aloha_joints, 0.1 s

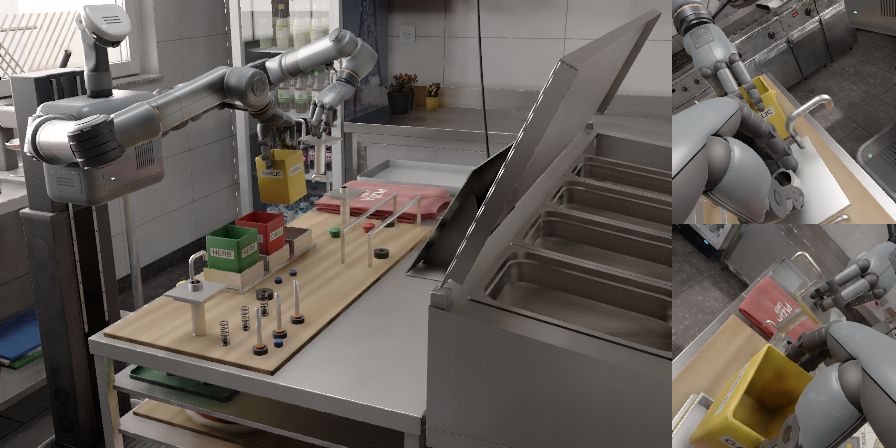R joints 85 50 -57 109 104 -62 -12, 507 78 250, 8 7 -99, 4 100 7, 79, tips 16 1 124, 28 96 125, 6 97 125, -14 43 56. L joints 81 80 -58 82 142 -103 -59, 512 290 274, -21 -2 -98, 13 99 -4, 15, tips 17 -31 123, 25 -60 124, 6 -65 123, -14 -42 56. Torso joints 632. Base. Camera 1389 -1451 649, -41 86 -31, 90 43 -2
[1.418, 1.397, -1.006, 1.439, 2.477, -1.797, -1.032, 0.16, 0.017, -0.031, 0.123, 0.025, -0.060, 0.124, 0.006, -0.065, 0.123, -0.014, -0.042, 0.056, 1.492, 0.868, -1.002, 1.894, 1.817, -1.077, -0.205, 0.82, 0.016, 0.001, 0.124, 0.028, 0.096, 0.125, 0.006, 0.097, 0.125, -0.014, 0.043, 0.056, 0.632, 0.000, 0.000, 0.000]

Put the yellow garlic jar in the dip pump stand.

[1.420, 1.397, -1.005, 1.439, 2.478, -1.797, -1.029, 0.00, 0.021, -0.060, 0.111, 0.024, -0.048, 0.119, 0.006, -0.047, 0.115, -0.013, -0.042, 0.056, 1.432, 0.860, -1.047, 1.949, 1.733, -1.004, -0.187, 0.66, 0.017, 0.022, 0.124, 0.027, 0.086, 0.126, 0.006, 0.086, 0.125, -0.013, 0.042, 0.057, 0.632, 0.000, 0.000, 0.000]
